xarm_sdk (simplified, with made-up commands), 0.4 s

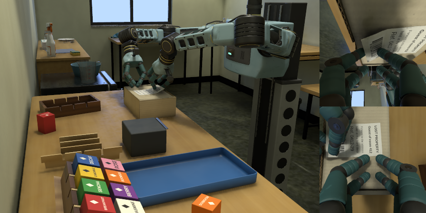R 565 -60 904, 0 53 -85, 100 5 2, 9, tips 19 -13 131, 19 13 131, -19 12 130, -19 -13 131. L 484 -14 909, 7 -57 -82, 100 5 6, 17, tips 19 15 131, 19 -19 131, -19 -15 131, -19 15 131. Base. Camera 915 1275 1234, -31 -90 -30, -95 32 1
right.set_servo_cartesian([564.8, -60.2, 904.2, 178.4, -31.7, 93.6])
right.set_gripper_position(71)
right.move_thumb(18.6, -12.6, 131.3)
right.move_index(18.6, 12.9, 131.1)
right.move_middle(-18.6, 12.4, 130.5)
right.move_ring(-18.6, -12.7, 130.7)
left.set_servo_cartesian([484.3, -13.9, 908.8, 176.1, 34.9, 90.5])
left.set_gripper_position(133)
left.move_thumb(18.5, 15.0, 130.8)
left.move_index(18.6, -18.6, 131.3)
left.move_middle(-18.6, -15.0, 130.7)
left.move_ring(-18.6, 14.6, 130.7)
base.move(0.0, 0.0, 0.0)

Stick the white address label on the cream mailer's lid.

right.set_servo_cartesian([564.8, -60.4, 899.7, 178.8, -31.7, 93.3])
right.move_thumb(18.6, -12.8, 131.3)
right.move_index(18.6, 12.6, 131.7)
right.move_middle(-18.6, 14.4, 132.5)
right.move_ring(-18.6, -14.6, 131.7)
left.set_servo_cartesian([479.5, -14.2, 907.8, 177.5, 35.0, 91.4])
left.set_gripper_position(0)
left.move_thumb(18.5, 9.3, 128.8)
left.move_index(18.6, -9.2, 128.4)
left.move_middle(-18.6, -6.9, 127.7)
left.move_ring(-18.6, 6.6, 127.7)
base.move(0.0, 0.1, 0.0)
